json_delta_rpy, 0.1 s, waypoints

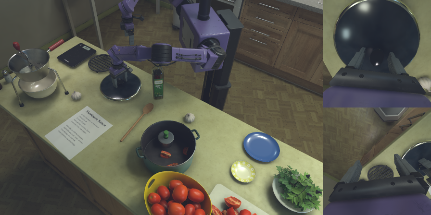R 439 -214 162, 0 0 -100, -14 99 0, 94. L 543 39 40, 0 0 -100, 84 54 0, 65. Base. Camera 570 1215 1116, -15 -64 -75, -97 23 1

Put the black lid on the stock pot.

{"right": {"position": {"x": 0.0, "y": -0.1, "z": 0.0}, "rotation": {"roll": -0.1, "pitch": 0.0, "yaw": 0.3}}, "left": {"position": {"x": 0.1, "y": -0.1, "z": 0.3}, "grip": 0.00}}
